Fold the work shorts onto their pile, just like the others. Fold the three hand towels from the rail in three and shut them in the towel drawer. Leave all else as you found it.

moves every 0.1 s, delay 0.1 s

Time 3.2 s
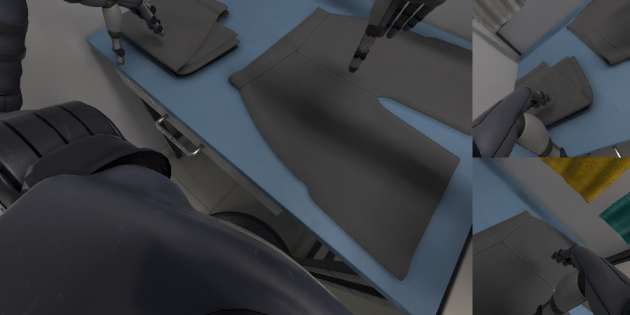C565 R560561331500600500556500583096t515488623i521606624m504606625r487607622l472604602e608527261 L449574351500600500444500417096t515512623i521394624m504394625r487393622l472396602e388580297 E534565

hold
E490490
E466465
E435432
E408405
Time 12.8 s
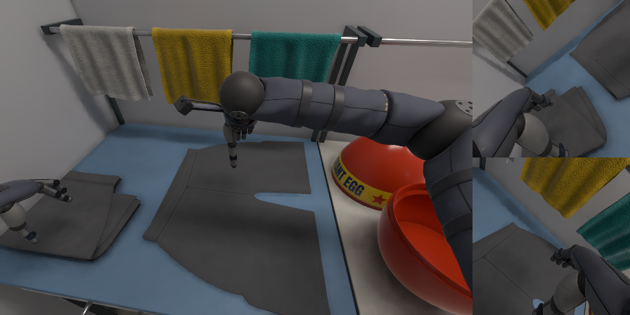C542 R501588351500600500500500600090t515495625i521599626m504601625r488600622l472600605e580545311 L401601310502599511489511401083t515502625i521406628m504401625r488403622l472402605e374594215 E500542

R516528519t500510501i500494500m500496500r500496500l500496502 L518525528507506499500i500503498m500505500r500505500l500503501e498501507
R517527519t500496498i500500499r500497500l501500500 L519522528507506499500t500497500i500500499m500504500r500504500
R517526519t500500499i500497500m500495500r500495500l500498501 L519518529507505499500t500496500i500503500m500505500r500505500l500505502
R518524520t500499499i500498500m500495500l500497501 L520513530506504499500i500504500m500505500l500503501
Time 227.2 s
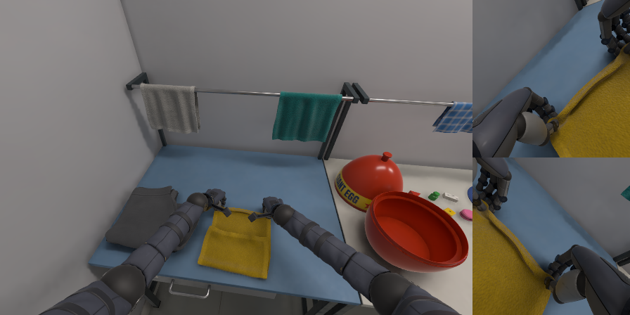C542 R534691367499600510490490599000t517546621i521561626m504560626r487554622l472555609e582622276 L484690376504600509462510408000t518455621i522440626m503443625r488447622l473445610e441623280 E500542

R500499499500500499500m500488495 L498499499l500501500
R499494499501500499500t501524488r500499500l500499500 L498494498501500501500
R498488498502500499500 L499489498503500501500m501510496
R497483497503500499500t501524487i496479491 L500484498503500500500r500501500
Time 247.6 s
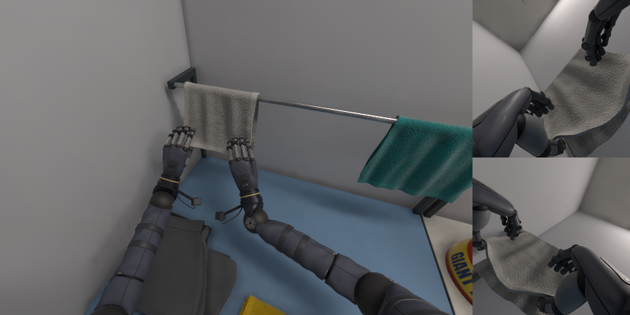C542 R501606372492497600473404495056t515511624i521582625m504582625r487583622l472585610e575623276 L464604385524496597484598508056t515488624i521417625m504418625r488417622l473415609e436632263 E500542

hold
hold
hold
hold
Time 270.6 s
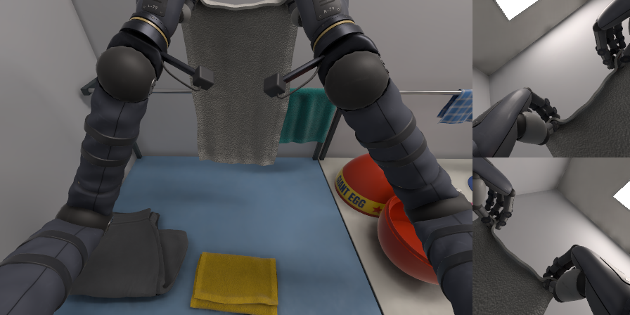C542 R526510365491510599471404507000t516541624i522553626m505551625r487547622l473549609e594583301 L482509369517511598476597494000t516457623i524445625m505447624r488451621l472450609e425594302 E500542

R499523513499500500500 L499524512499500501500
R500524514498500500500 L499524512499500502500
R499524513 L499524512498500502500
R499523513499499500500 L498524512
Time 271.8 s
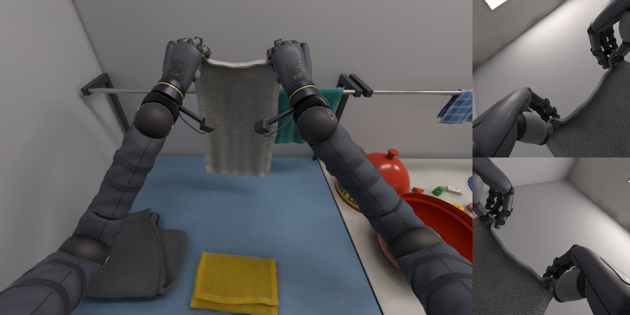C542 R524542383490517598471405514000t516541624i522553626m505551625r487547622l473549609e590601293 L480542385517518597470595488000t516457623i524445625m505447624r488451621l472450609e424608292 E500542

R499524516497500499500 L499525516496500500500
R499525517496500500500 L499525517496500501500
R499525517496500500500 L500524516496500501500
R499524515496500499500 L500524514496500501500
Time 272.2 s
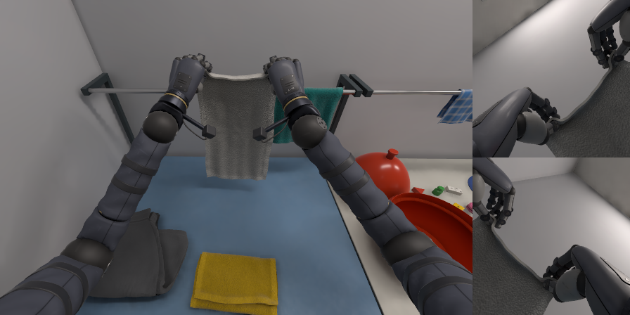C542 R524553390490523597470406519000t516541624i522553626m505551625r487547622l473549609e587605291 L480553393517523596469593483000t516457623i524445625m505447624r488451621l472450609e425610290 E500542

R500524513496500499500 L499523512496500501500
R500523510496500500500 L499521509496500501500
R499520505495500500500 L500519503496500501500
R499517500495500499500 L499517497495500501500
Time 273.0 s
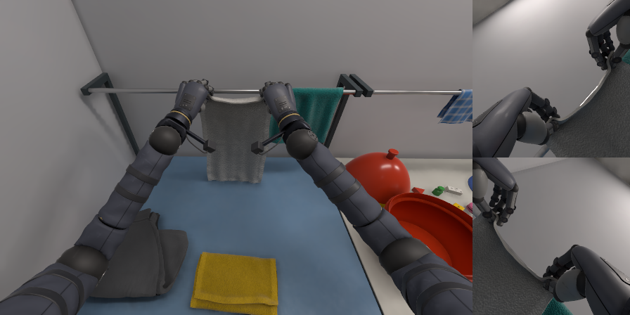C542 R524571394490536593469410531000t516541624i522553626m505551625r487547622l473549609e588608288 L479570395516536592467589470000t516457623i524445625m505447624r488451621l472450609e421613286 E500542

L500500500499500500500
hold
hold
hold
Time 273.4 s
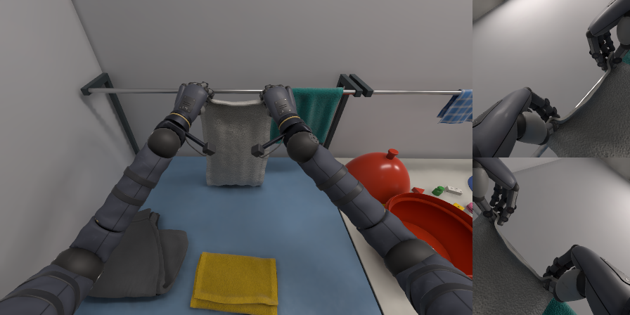C542 R524572392490538592469411533000t516541624i522553626m505551625r487547622l473549609e589607288 L479571393516539591466589468000t516457623i524445625m505447624r488451621l472450609e420613286 E500542

hold
R500498500
R500498500 L499499500
hold
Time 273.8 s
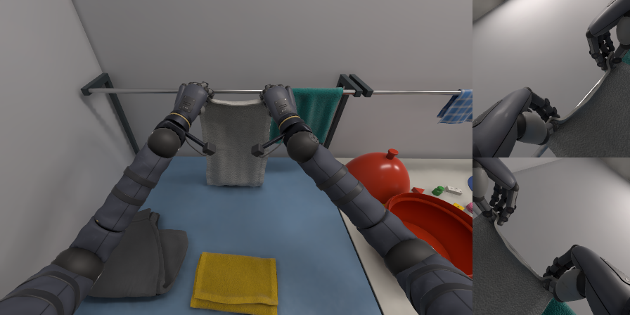C542 R524572392490538592469411533000t516541624i522553626m505551625r487547622l473549609e589607288 L479571393516539591466589468000t516457623i524445625m505447624r488451621l472450609e420613286 E500542

hold
hold
hold
R499506487497500499500 L500506488497500500500
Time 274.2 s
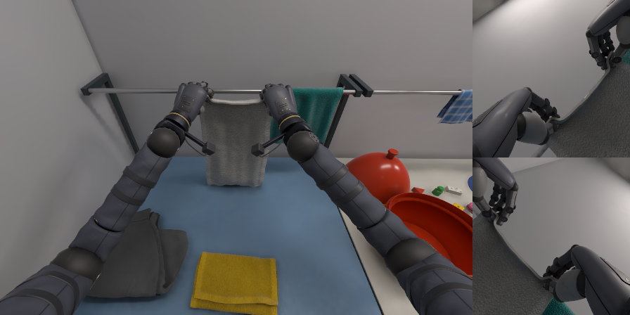C542 R524572392490538592469411533000t516541624i522553626m505551625r487547622l473549609e589607288 L479571393516539591466589468000t516457623i524445625m505447624r488451621l472450609e420613286 E500542

R499511475494500499500 L499511475494500501500
R499513470494500499500 L499513471494500501500
R499514472494500499500 L499513473494500501500
R499516477493500500500 L500516477494500501500
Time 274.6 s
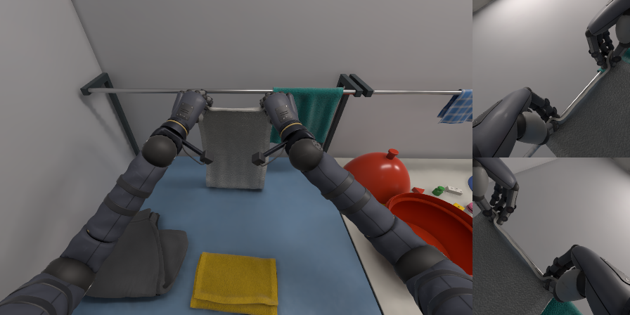C542 R523576384491544589468414539000t516541624i522553626m505551625r487547622l473549609e593608285 L479575384515545588466586462000t516457623i524445625m505447624r488451621l472450609e417615281 E500542

R499517480493500500500 L500517481494500502500
R499517481494500499500 L500518482494501501500
R499517481495500499500 L499518481494501501500
R499518480495500499500e507504490 L499518480494500501500
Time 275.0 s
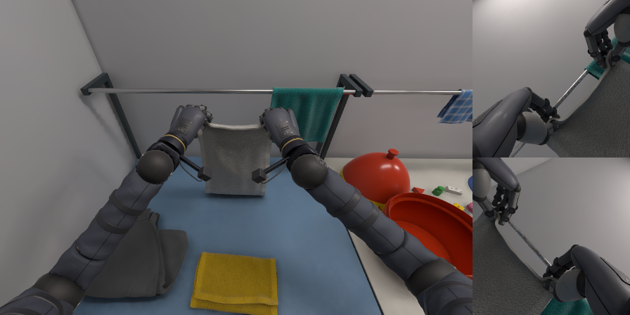C542 R523584374491552585467418547000t516541624i522553626m505550625r487547622l473549609e597611279 L479583375515553584464582455000t516457623i524445625m505447624r488451621l472450609e413618275 E500542

R499519481494500499500e507503490 L500518481495500501500
R500520482494500499500e505504489 L500519482495500501500
R499519482494500500500e504505489 L499520482494500501500
R499520481494500500500e504505489 L499520482494500501500
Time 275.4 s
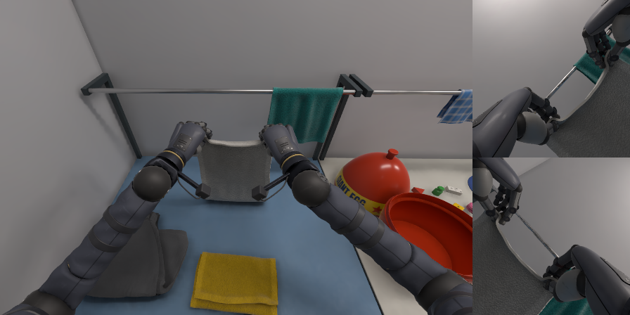C542 R523592365492559580466423554000t516541624i522553626m505550625r487547622l473549609e599613275 L478592366514559579463577449000t516457623i524445625m505447624r488451621l472450609e410621268 E500542

R499520482494500499500 L499519482494500501500
R499520482494500499500 L499519482494500501500
R499520482494500499500 L500519482495500501500
R499519482495500499500 L500520482495500502500
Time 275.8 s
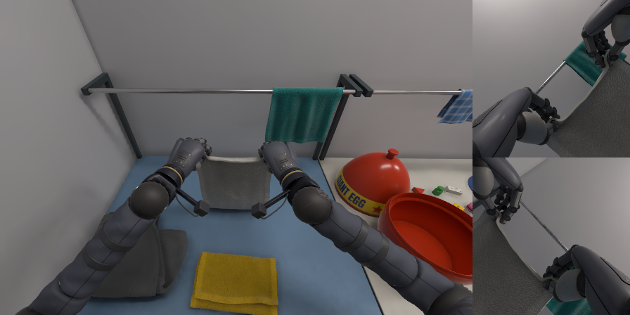C542 R522601357492566574466428561000t516541624i522553626m505550625r487547622l473549609e601615269 L478600358514567573462572442000t516457623i524445625m505447624r488451621l472450609e408623262 E500542

R499519482495500499500 L500519482494500502500
R499519482494500500500 L499519482494500501500
R500519482494500500500 L499519482494500501500
R500519481494500499500 L499519482494500501500
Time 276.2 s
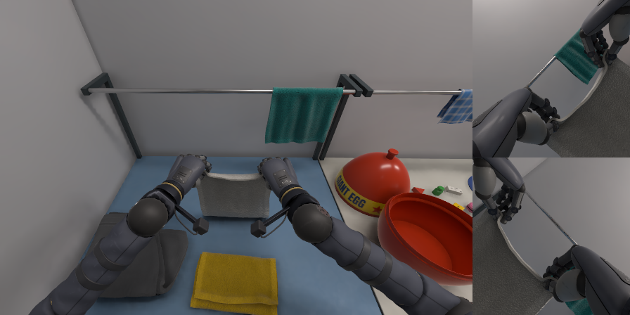C542 R522610349493572569465434566000t516541624i522553626m505551625r487547622l473549609e602618264 L478609350512573568461566436000t516457623i524445625m505447624r488451621l472450609e407625255 E500542

R499519481493500499500e503501491 L500519482494500501500i495518492
R499519482493500499500e503501491 L500519482493500501500
R499519482494500499500e502503490 L500519482493500501500
R499519482494500499500e502503489 L499519482494500501500i491515493
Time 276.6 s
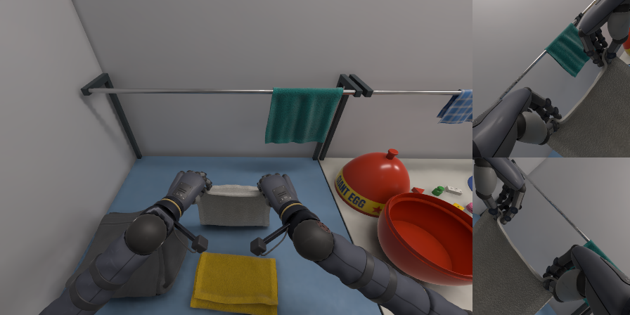C542 R522619340493579561465441572000t516542624i522553626m505551625r487547622l473549609e603619259 L477618341511579560460559430000t517457623i529447625m505447624r488451621l472450609e405626248 E500542

R499518483494500499500e502503490 L499518483494500502500m500508496
R499517484494500499500e502503490 L499517483494500502500i493516492
R500517485494500499500e502502491 L499516484495500501500t505472485i498519491
R500516485495500500500e502502491 L500515486495500501500
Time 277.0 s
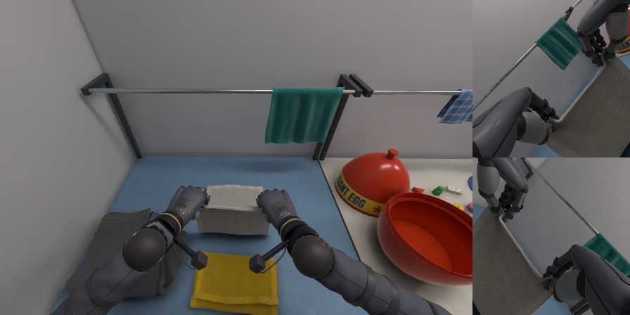C542 R521627332494584554464448577000t516542623i522553626m505551625r487547622l473549609e604620254 L477627333509584553459552425000t514455622i521445625m505447624r488451621l472450609e404626242 E500542

R500515486495500500500e501502491 L500514487495500501500
R500514488495500499500e501501492 L500513488496500501500
R500512489496500499500e501501494 L499512489496500501500
R500511489496500500500e501501494 L499511490496500501500
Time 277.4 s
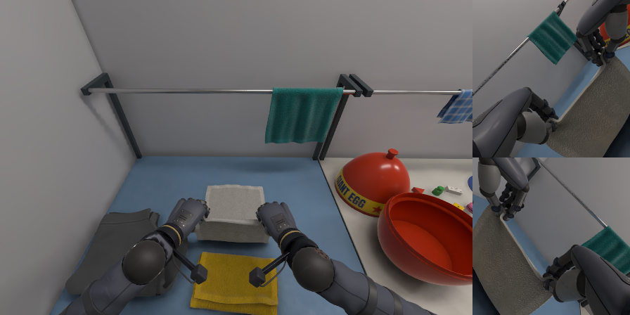C542 R521634326495588548464454581000t516542623i522553626m505551625r487547622l473549609e604621250 L477633327508588547458546422000t513455622i520445626m505447624r488451621l472450609e403626237 E500542

R499510490496500500500e500501494 L499510490497500500500
R500509492497500499500e500501495 L499509491497500500500
R500508492498500499500e500501496 L499508493497500501500
R500507493498500500500 L500508494
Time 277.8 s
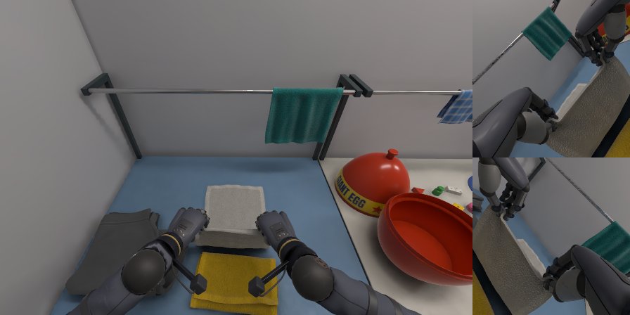C542 R521639321495590543463459583000t516542623i522553626m505551625r487547622l473549609e605622247 L477638323508590542458542420000t513455622i520445626m505447624r488451621l472450609e402626234 E500542

R500506495498500500500 L500506495498500500500
L500503496
R500501499
hold
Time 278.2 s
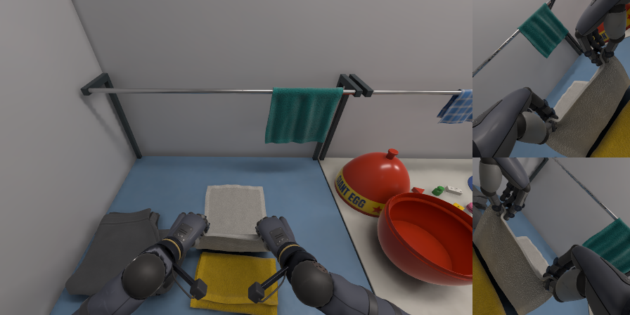C542 R521641319496591541463461584000t516542623i522553626m505551625r487547622l473549609e605622246 L477640320508591540457539418000t513455622i520445626m505447624r488451621l472450609e402626232 E500542

hold
hold
R500500502496500499500 L500501503496500501500
R500501505492500499500 L500502506492500502500
R500504510488499499500 L500503510488501503500
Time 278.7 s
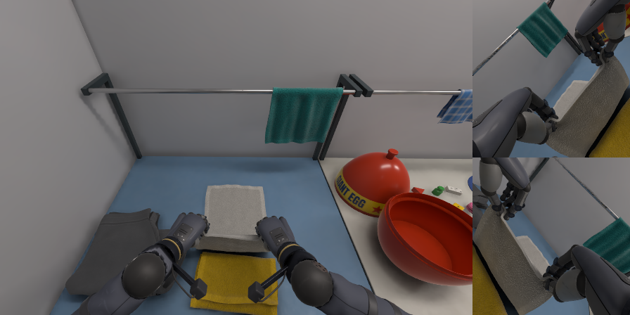C542 R521642319496592538463463585000t516542623i522553626m505551625r487547622l473549609e605622247 L477641321507592538457537418000t513455622i520445626m505447624r488451621l472450609e402626234 E500542

R500506512485499498500 L500505512485501503500e502496536
R500507514483499498500 L500507514483501503500
R500508515482498498500 L500509516482501503500
R501509517482498498500 L500510518482502503500
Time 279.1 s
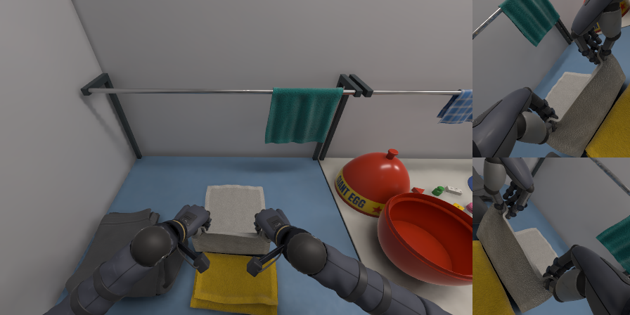C542 R521644323498598518461483591000t516542623i522553626m505551625r487547622l473549609e602620257 L477643325503598517455517412000t513455622i520444626m505447624r488451621l472450609e403625248 E500542

R501510518482499498500 L500510519482502504500
R501513521482499498500 L501512521483501504500
R501515523482498498500 L501515524483501503500
R501517524482498498500 L501518525482502502500
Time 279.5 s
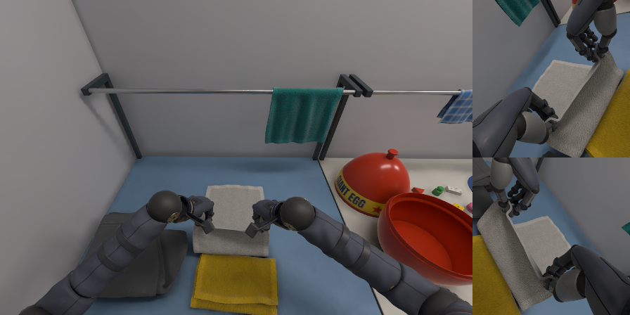C542 R521649329500600494459506591000t516542623i522553626m505551625r487547622l473549609e596618270 L477647331499600493452493412000t513455622i520444626m505447624r488451621l472450609e410623264 E500542

R501520525482499498500 L501521525482501503500m500509496
R501523523482500499500 L500524523482500503500
R502526519482501499500 L500526520483499502500
R502529517483501499500 L500529517484499502500
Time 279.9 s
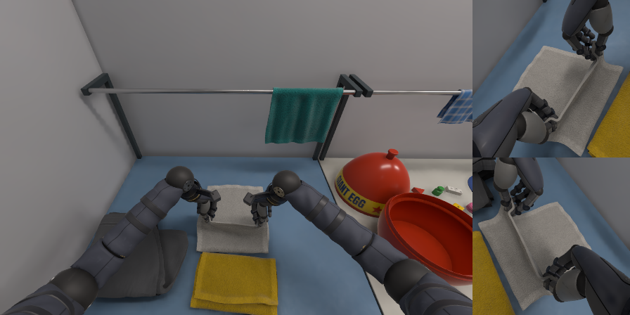C542 R521656338503594466458532585000t516542623i522553626m505551625r487547622l473549609e587615281 L477656341494594466452468419000t513455622i520444626m504447624r488451621l472450609e420619279 E500542

R502530514484502499500 L500530515484498502500
R502526510488502500500 L500527511487498501500
R502521507491501500500 L499521507492499501500
R501511503 L499511503496499501500
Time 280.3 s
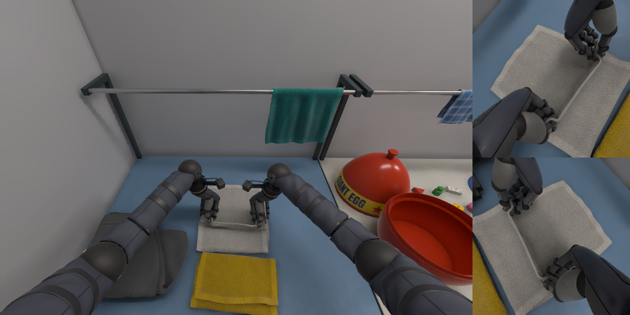C542 R521669345502581442459554574000t516542623i522553626m505551626r487547622l473549609e575612289 L478669347493581441454445430000t513455622i519444626m503447625r488451621l472450609e432614289 E500542

R500503500
R501501499
hold
hold
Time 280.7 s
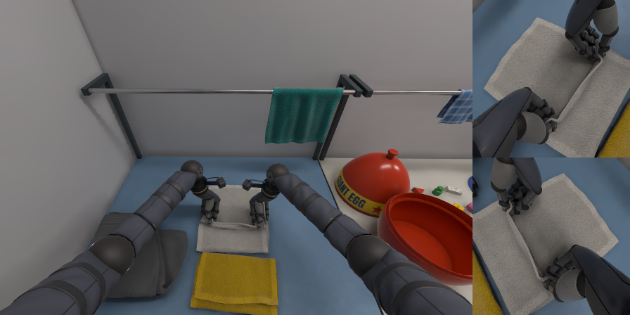C542 R521672346502579439460557572000t516542623i522553626m505551626r487547622l473549609e572612291 L478671348493578438455442432000t513455622i519444626m503447625r488451621l472450609e435612291 E500542

L499501500
L499501500501500500500
R500500500501501500500 L499500500502500500500
R500499501503501500500t504530484i497481491 L499499501503500499500t506474486
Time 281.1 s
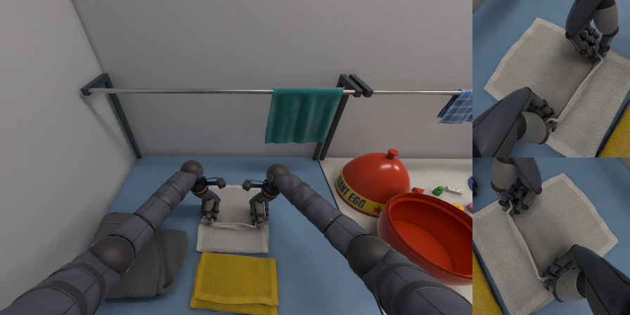C542 R521672346502579439460557572000t516542623i522553626m505551626r487547622l473549609e572612291 L478672348494579439455443431000t513455622i519444626m503447625r488451621l472450609e434612291 E500542

R499499501505500500500t502521490i498487494m500494496r500503500l499503501 L500499503504500499500t505482491i501515494m501505497r500498500l500498500
R499499501505500500500t500505498i498497498m499502499r500507500l499507501 L500500503505500499500t503499499i501505498m501499500r500493500l500494500
R499499502506500500500t499494501i499504500m499507500r500511500l501508500 L501500503506500499500t502509502i501498499m501495500r500492500l500491500
R498499503507500501500t499492502i498504500m500507500r500510500l500508500 L501499503507499499500t501511502i499496499m501495500r500491500l500493500
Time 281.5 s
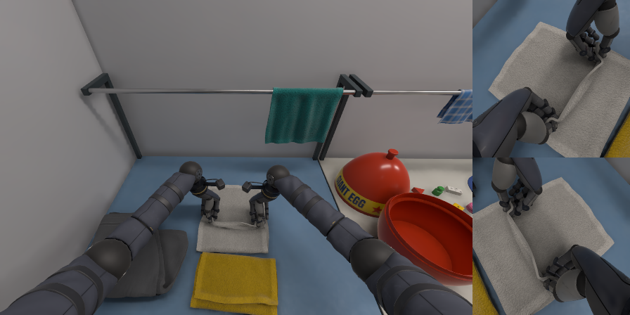C542 R521671346501582443460552575000t516543623i522554626m504552625r487550622l472552610e574613289 L478671349495582444454448428000t514455622i522444626m504446625r488449621l472448609e433614289 E500542

R498499503508500501500t500489501i499506499m500509500r500508500l500505499 L501499504508499499500t501513502i499495499m500494500r500493500l500492500
R498499503509501501500t500493501m500505500l500506500 L501499504510499498500i500495500m500495500r500494500l500494500
R498499502511501501500t500494500i500505500m500505500r500505500l500507500 L501500503511499498500i500496500m500496500r500495500l500494500
R498499502513501501500i500504501m500503500r500504500l500507500 L501500503513499498500t500504500i500495501m500495500r500495500l500494500
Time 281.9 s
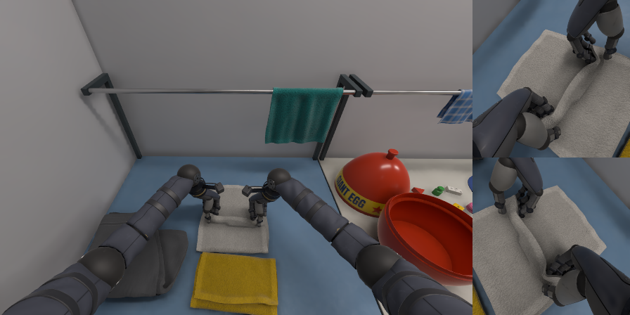C542 R520671348500589454460542581014t515532625i521560625m504562625r487561622l472560609e577615286 L478671352497589454454458421015t515468624i521439625m504439625r488439621l472438609e429616285 E500542

R499500502515502501500t500496500i500504501m500504500r500505500l500506500e515506486 L501500502514499498500r500496500
R500500502515502502500t500497500i500504500m500503500r500504500l500504500 L501500502515498498500t500504500i500495500m500495500r500495500l500495500
R500501503515502502500t500496500i500504500m500504500r500504500l500504500 L500500502515498498500t500503500i500497500
R500501503515502501500r500503500l500503500 L501500502515498497500t500504500i500496500m500496500r500496500l500496500
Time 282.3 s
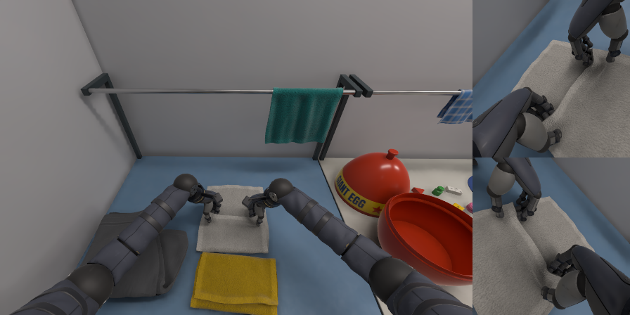C542 R520671350498596472461526589021t515529625i521565626m504565625r487565622l473567609e583617280 L479672353500596471455474415022t515472624i521434625m504434625r488434621l472432609e425621278 E500542

R500500503515503501500t500496500i500503500m500503500r500503500l500504500 L500500503515497497500
R500499504515504501500t501496500i500503500m500503500r500503500l500504500 L500500504515497498500t500503500i500497500m500497500r500497500l500497500
R501499505515504501500r500503500 L500500505515496498500
R501500506515504501500 L499500506515496498500m500499500
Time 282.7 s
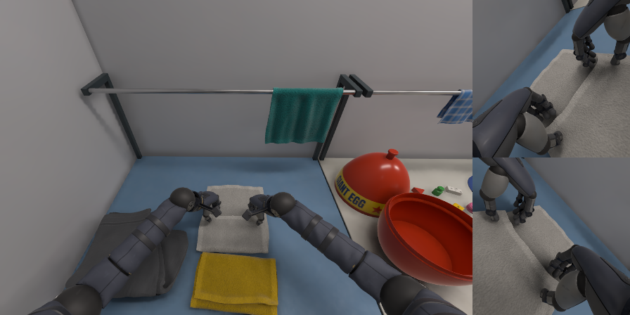C542 R520672352495600494465504593029t514525625i521569626m504569625r487569622l473572609e586621273 L479672356504600494458496409031t515476624i521430625m504430625r487430621l472428609e421625269 E500542

R501500507513503501500t500499500 L499499508512497499500
R500500509509503500500 L500499510509497499500
R501500512505502500500 L501500512505497499500
R501500515503502500500 L500501515503498499500
